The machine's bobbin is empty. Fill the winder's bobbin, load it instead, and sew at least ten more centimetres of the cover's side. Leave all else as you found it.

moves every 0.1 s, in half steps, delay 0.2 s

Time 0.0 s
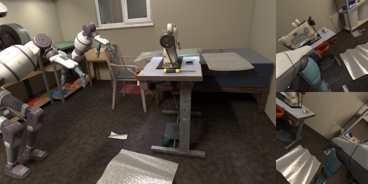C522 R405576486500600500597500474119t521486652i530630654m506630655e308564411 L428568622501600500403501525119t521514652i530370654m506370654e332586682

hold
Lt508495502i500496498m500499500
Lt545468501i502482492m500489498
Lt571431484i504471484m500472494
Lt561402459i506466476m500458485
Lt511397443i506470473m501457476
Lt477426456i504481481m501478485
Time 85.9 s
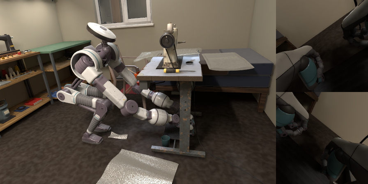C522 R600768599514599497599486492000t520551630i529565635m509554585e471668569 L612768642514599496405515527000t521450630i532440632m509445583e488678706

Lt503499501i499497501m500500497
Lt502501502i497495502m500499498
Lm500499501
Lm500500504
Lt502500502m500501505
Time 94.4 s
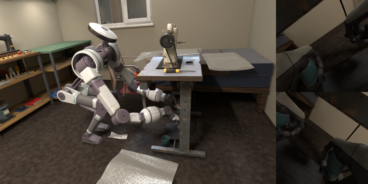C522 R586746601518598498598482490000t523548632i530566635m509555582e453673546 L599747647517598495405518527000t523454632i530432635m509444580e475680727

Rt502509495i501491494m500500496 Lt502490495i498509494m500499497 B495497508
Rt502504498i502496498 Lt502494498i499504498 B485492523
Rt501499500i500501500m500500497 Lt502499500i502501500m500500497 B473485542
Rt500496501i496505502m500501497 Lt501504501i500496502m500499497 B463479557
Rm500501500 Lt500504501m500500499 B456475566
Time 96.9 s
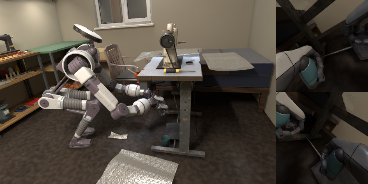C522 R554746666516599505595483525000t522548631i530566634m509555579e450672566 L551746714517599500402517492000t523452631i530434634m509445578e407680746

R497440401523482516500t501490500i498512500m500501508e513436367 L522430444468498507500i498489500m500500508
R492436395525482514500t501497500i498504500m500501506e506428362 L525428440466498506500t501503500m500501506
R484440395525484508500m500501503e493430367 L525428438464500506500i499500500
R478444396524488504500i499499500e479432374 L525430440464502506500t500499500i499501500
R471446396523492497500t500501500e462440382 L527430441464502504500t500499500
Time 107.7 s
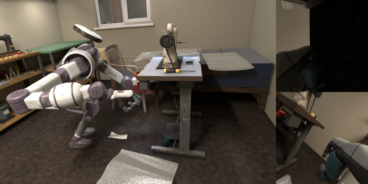C522 R485627493542591503590458506015t524533633i526583636m509554593e325598483 L577597673470439427405511529008t524463634i527425636m509444579e458660707

L502498499500510498500
L502498499502512499500
L502498500502512499500
hold
hold
hold
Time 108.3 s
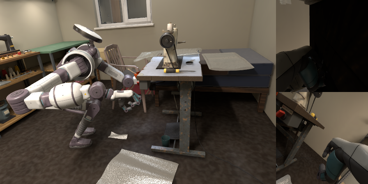C522 R485627493542591503590458506015t524533633i526583636m509554593e325598483 L578597673463440429408512537008t523463634i527426636m509444579e462655708

Lt502489495i501509496m500500499
L500498500500502500500t502493496i501506497
Lt502494497i501505498
Lt502493496i501505497
Lt502493497i501504498
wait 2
L502498500500504498500i501505498
L502498500501508496500t502491496i501506497
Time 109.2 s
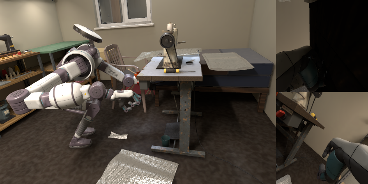C522 R485627493542591503590458506015t524533633i526583636m509554593e325598483 L578597673463440429408512538008t523464634i527426635m509444578e462655708

L502498500500508498500t502490496i501507497
Lt503489495i501508496
Lt503487494i501509496
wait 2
L502498500500506498500
L504498501501510496500
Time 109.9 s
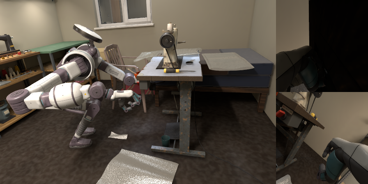C522 R485627493542591503590458506015t524533633i526583636m509554593e325598483 L578597673459440431410513542008t523464634i527426635m509444578e464652709

hold
hold
hold
L501498502500506498500
L503498503500510498500
L503498503500508498500
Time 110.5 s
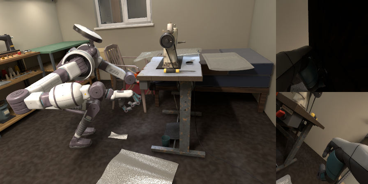C522 R485627493542591503590458506015t524533633i526583636m509554593e325598483 L578597673455441433412514546008t523464635i527427635m509444578e467648709

L501498502500504498500t504487493i501507497
hold
hold
L503500503500506498500
L503500505500510498500
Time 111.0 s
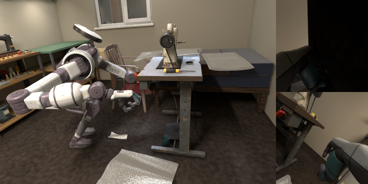C522 R485627493542591503590458506015t524533633i526583636m509554593e325598483 L578597673451442434415515550008t523464635i527427635m509444578e469645709

L503498505500508498500
hold
hold
L503500503500506498500
L503500505501510496500
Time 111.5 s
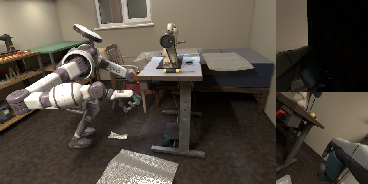C522 R485627493542591503590458506015t524533633i526583636m509554593e325598483 L578597673448443437417516554008t523464635i527427635m509444578e472641709

hold
hold
hold
hold
Li501506498
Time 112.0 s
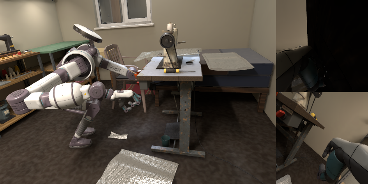C522 R485627493542591503590458506015t524533633i526583636m509554593e325598483 L578597674444444439420517557008t524464635i527427635m509444578e474637709

L499500504 B501500500
L493500502 B503500500
L487500501 B507500500
L481500502 B510500500
L475500500 B513500500
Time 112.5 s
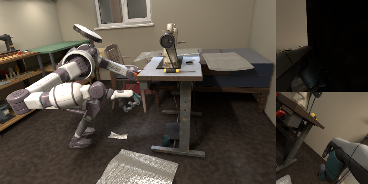C522 R486627493542591503590458506015t524533633i526583636m509554593e327598483 L578597674444444438420517557008t524464634i527426636m509444578e474639709

L473500500 B514500500
L473500500 B515500500
L473500500 B514500500
L477500501 B513500500
L483500502 B511500500
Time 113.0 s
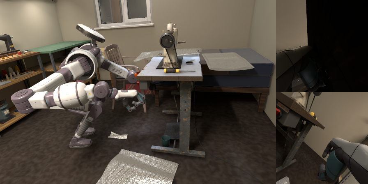C522 R493627494542591503590458506015t524533633i526583636m509554593e334598483 L578597674445444438420517557008t524464634i527426636m509444578e475649710

L489500502 B508500500
L495500503
hold
hold
Lt503487493
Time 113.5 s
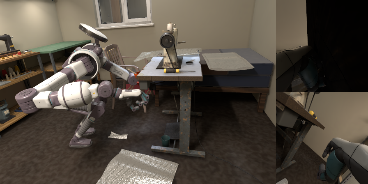C522 R497627494542591503590458506015t524533633i526583636m509554593e337598484 L578597674444444438420517557008t524464634i527427636m509444578e475653710

hold
hold
L502500500500506498500
L502500500499510496500
hold
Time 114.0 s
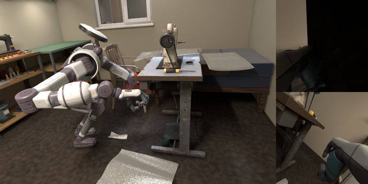C522 R497627494542591503590458506015t524533633i526583636m509554593e337598484 L578597674444444439420517557008t524464634i527427636m509444578e476652710

L502500500500504498500
hold
hold
Lt502487494i502510496
hold
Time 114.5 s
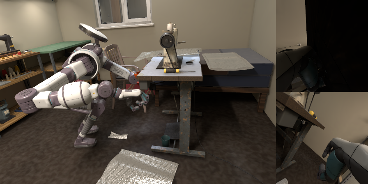C522 R497627494542591503590458506015t524533633i526583636m509554593e337598484 L578597674441445441423519561006t526461632i526424637m509444578e478649710

Lt500489496i502512494
L499500496
hold
hold
L500502498
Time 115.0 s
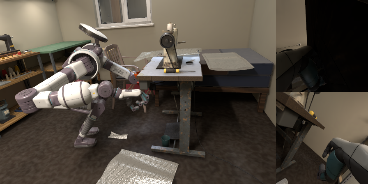C522 R497626494542591503590458506015t524533633i526583636m509554593e337598484 L578597674440445441423519561006t527461632i526424638m509444578e478649710

L500502500
L502502500t499490496
hold
L501500502
L501500502
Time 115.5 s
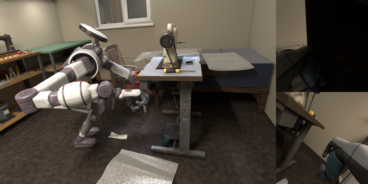C522 R497627494542591503590458506015t524533633i526583636m509554593e337598484 L579597674440445441423519561004t526460632i526426637m509444578e478648710

L501500502
hold
hold
hold
hold
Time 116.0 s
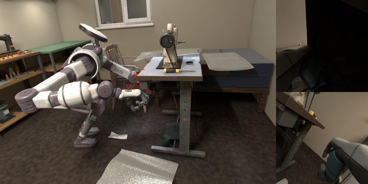C522 R497627494542591503590458506015t524533633i526583636m509554593e337598484 L579597675440445441423519561004t525460632i526426637m509444578e478648710

L501502502
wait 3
L501500502
L502502507
L502502509i502511494
L502504509
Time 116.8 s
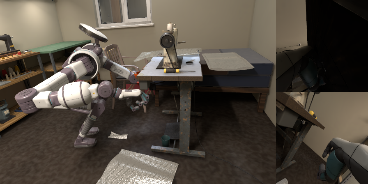C522 R497627494542591503590458506015t524533633i526583636m509554593e337598484 L579598675440445441423519561004t525460632i526426637m509444578e479647711

hold
L501502502
hold
hold
L501508506499494504500t500492497i502512494
L501516513498486508500
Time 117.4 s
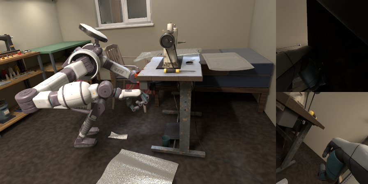C522 R497627494542591503590458506015t524533633i526583636m509554593e337598484 L580598677440445441423519561004t525460633i526426637m509444578e479647711

L500522516499480514500
L496520516498476516500
L491520512498472518500
L491518512497470520500e426572515
L491518510497472520500e425564529
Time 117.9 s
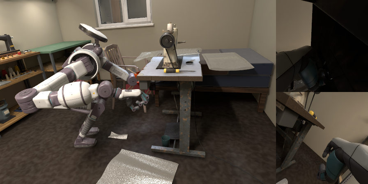C522 R497627494542591503590458506015t524533633i526583636m509554593e337598484 L580602679455440434413512549004t524461633i527427637m509444578e468660712

L489516510498472518500e430554537
L490516506497476514500e440542529
L493510504497482512500e456528522
L497506503e476514513
hold
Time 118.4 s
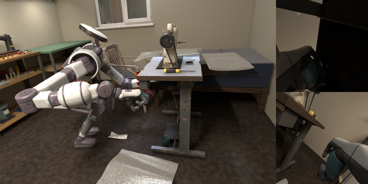C522 R497626494542591503590458506015t524533633i526583636m509554593e337597484 L579605681480434428404499527004t524461633i527427637m509444578e452672719

hold
hold
hold
B496500500
B484500500
B471500500
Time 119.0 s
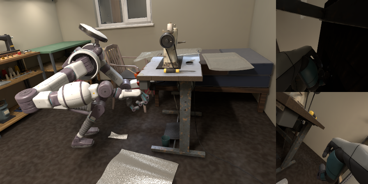C522 R496627494542591503590458506015t524533633i526583636m509554593e337598484 L579606682483433428403497525004t524461633i527427637m509444578e451673720

B466500500
B475500499
hold
hold
hold
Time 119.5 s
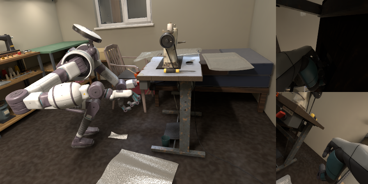C522 R484626493543590503590457506015t524533633i526583636m509554593e324598483 L566605680483433428403497525004t524461633i527427637m509444578e439673719

hold
hold
hold
hold
hold
L500518490508502502500
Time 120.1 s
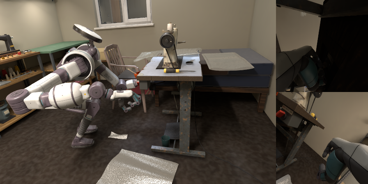C522 R485627493542591503590458506015t524533633i526583636m509554593e325598483 L567606680483433428403497525004t524461633i527427637m509444578e440673719

L500538475518504504500
L495560462527506507500
L487572452535504508500
L471576450537500507500
L454570450540496503500
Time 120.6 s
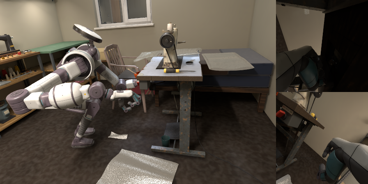C522 R485627493542591503590458506015t524533633i526583636m509554593e325598483 L566617673483445418404489527004t524461633i527427637m509444578e438673724

L435560454539490501500
L420550458536484496500e414524568
L403542467532478493500e396524572
L395534473531476491500
L387526481527476490500
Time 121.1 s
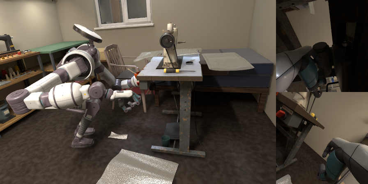C522 R485627493542591503590458506015t524533633i526583636m509554593e325598483 L550633661494474404402483511004t524461633i527427637m509444578e419678739

L386524485523478489500
L384524493523482491500
L385524497524486493500e391502542
L386518504527488498500e393504526
L388512506528490503500e396506512
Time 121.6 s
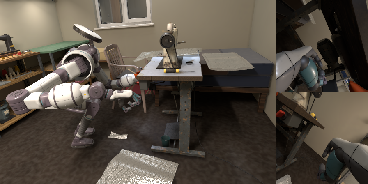C522 R485627493542591503590458506015t524533633i526583636m509554593e325598483 L521641658511496401401490489004t524461633i527427637m509444578e390679755

L390494511530490511500i502511493e411504503
L396478514528490519500e429504497
L414466514524488520500e456504494
L438470512517490516500
L468482507508494510500
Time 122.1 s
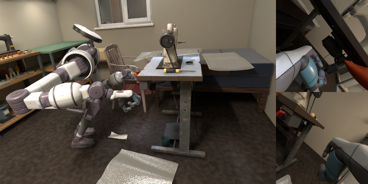C522 R485626493542591503590458506015t524533633i526583636m509554593e325597483 L495639661521520404404485476005t524461634i527428636m509444578e369681755

hold
L502500500
hold
hold
hold
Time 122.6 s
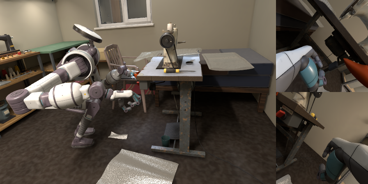C522 R485627493542591503590458506015t524533633i526583636m509554593e325597483 L491637662523524406406482472005t524461634i527428636m509444578e368682754

hold
L502502500
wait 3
R500498500 L500498498
R500492500e501516502 L500492498e503498495
R500480500e503522505 L498480500e502492492
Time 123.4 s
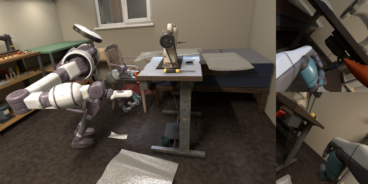C522 R485626493542591503590458506015t524533633i526583636m509554593e325597483 L491637662523524406406482473005t524461634i527428636m509444578e368682754

R500468500e505518503 L498466500e504482491
R498456500e506506501 L498454500e509474490
R500444500e508498500 L500444500502500499500e514468491
R500440500e509490498 L500440500e514464493
R500444502e507482498 L500444500e510460494
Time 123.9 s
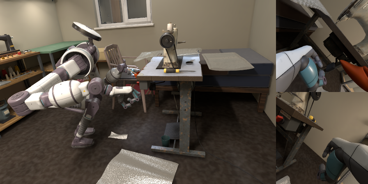C522 R485616493542591503590458506015t524533633i526583636m509554593e326601483 L491626662523525406406482472005t524461634i527428636m509444578e370677752

R500450500e504478499 L500450500e501458494
R500452500500500498500e502474499 L500452500e498456493
R500452500e502470499 L500452500e495454495
R498452500e502468499 L500452500e495452495
R500452500e505468497 L500450500e495452495
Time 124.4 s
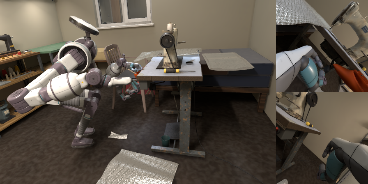C522 R484604493543590503590457506015t524533633i526583636m509554593e328595483 L491615662523525406405482472005t524461634i527428636m509444578e371666751

R500452500e505468497 L500452500e493452494
R500450500e505468497 L500452500i502509495e495450495
R500454500e505466497 L500454500e493450496
R500456500e505466497 L500456500e491450496
R502458500e504466499 L500456500e491450494
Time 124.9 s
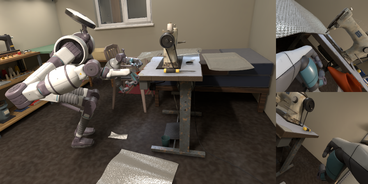C522 R484591493543590503590457506015t524533633i526583636m509554593e329587482 L491602662523525406405482472005t524461634i527428636m509444578e370653749

R502454500e504466499 L500454500e491450494
R502454500e506466499 L502454500e493450494
R500456500e506470499 L502456500e491452494
R500462500500500502500e506472501 L500464500e487454493
R500472500e505476503 L500474500e483456492
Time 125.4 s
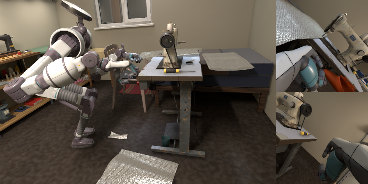C522 R485580493543590503590457506015t524533633i526583636m509554593e330578482 L491591662523525406405483472005t524461634i527428636m509444578e369640748

R502484500e505490505 L500486500e487472493
R502496500e505506505 Le495490495
L500502500
R500500500
hold
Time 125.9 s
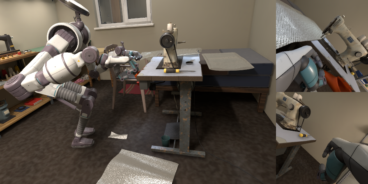C522 R485577493542591503590458506015t524533633i526583636m509554593e331576483 L491588662523525406406482472005t524461634i527428636m509444578e366635746

hold
R504496519502498499500i500501500 L507484496499504494500
R511494540505496497500t501496500i500504499 L517470490501510486500
R518490564508492494500t500495500i499505499 L528456484503516478500
R520488579510490492500i499504500 L536446480505520472500
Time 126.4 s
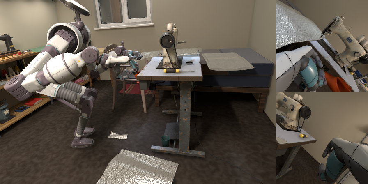C522 R486576497543590505590457506017t524532633i525584635m509554593e332577483 L492585661521525405404487475005t524461634i527428636m509444578e369634747

R522488588513490491500 L539442476505522468500
R525488586513490491500 L539444476506522466500
R525488586512490493500 L537448474504520466500
R525488586512490493500 L537452474504518466500
R527486587512488493500 L535456473504518466500t502489496
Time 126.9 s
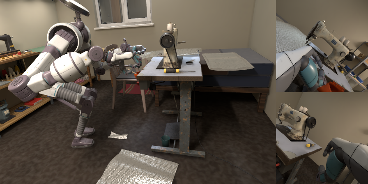C522 R492573518548586516586450509023t524528633i525588635m509554593e338578482 L501571654510525404401514493005t524461634i527428636m509444578e386627754

R527488587513488491500e538492488 L533458475504516466500
R527488587513488491500 L530462476504516464500
R525488586512490493500 L525466479506514465500
R527486585512490493500 L520468484508514465500
R527488587512488493500 L515472487508512465500
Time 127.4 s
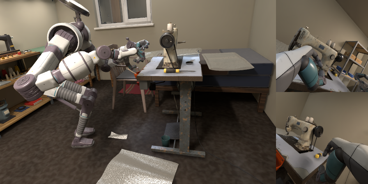C522 R499570540551581529582444512023t524528633i525588635m509554593e349576479 L509561648504528404410543508004t524461634i527428636m509444578e401620755

R527488587513488491500 L511472490510512465500
R527486587513488491500 L506474493510514465500
R525486584512488493500 L504472501512514466500
R527488585512488493500 L501474504512514466500
R527488587512488493500 L501474506514516468500
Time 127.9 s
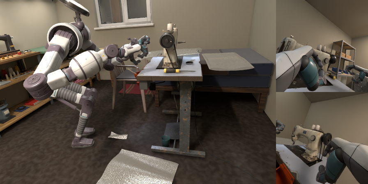C522 R506566563553574542577437514023t524528633i525588635m509554593e364576477 L511555646503536407428566523004t524461634i527428636m509444578e411617752

R527488587514486493500 L500474508514518468500
R527486587514486493500 L502474511514518468500
R527486585514486493500 L502476511514518468500
R527486587512486495500 L504476511512518468500
R527486587512486495500 L505478512511520470500
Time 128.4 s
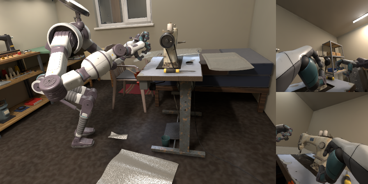C522 R512563585551566555571432515023t524528633i525588635m509554593e382583482 L511549648502546411454579540004t524461634i527428636m509444578e420613749

R529486587512488495500 L507480512511520470500t503489495i501509496
R529486585512488493500 L510484511511522470500
R531486586512488495500 L514488510509522469500
R531486586512488495500 L519490509507522469500
R533486586512488495500 L525494508507522471500
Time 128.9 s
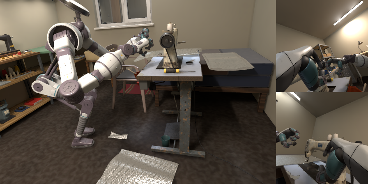C522 R519559607547558566567427516023t524528633i525588635m509554593e401595495 L513545651500554416485583553004t525461634i527428636m509444578e431607744

R533486584510488494500 L529500507507524471500
R535484585509488496500 L534506504505524470500
R536486583509488496500 L539512499501524469500
R538486583511488498500 L548520497499522469500
R539486579509490498500 L552526496499522471500
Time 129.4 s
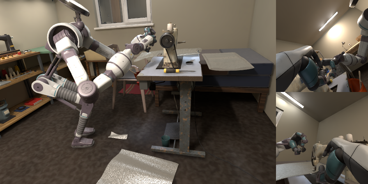C522 R528555629542550576562423517023t524528633i525588635m509554593e419602510 L521546653499557418519581556004t525461634i527428636m509444578e443599736

R533488568507492498500 L548528495500518475500e540460469
R527492550505494497500 L538524497498514481500
R514494526504498499500 L521512497
L507504498501502496500
hold
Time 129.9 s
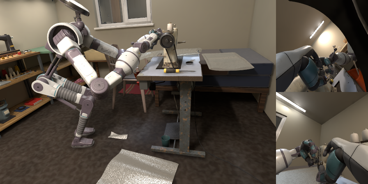C522 R535552645537545581560422517023t524528633i525588635m509554593e431602522 L531552652497555417542577549004t525461634i527428636m509444578e452592728

hold
hold
R510498511
R518496519
R523494524
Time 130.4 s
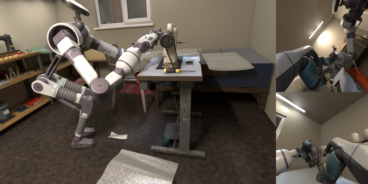C522 R535552645537545581560422516023t524528633i525588635m509554593e431603523 L531552652498556417542576550004t525461634i527428636m509444578e452591728

R522496520500500500500 Lt500489494
R513496513
hold
hold
hold
